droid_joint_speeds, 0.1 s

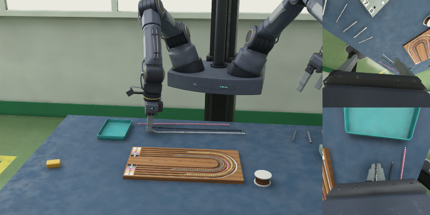R joints -5 61 -3 75 -31 47 94, 585 -171 841, 5 -8 -100, -93 -36 -2, 4. L joints 20 37 -10 60 5 87 26, 511 408 1046, -7 -36 -93, 82 -56 16, 110. Torso joints 558. Camera 1914 296 1494, -89 -28 -37, -30 96 -1

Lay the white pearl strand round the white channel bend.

[-0.49, -0.19, -0.28, 0.34, -0.44, -0.15, 0.12, 1.00, 0.00, 0.00, 0.00, 0.00, 0.00, 0.00, 0.00, 0.00, 0.000]
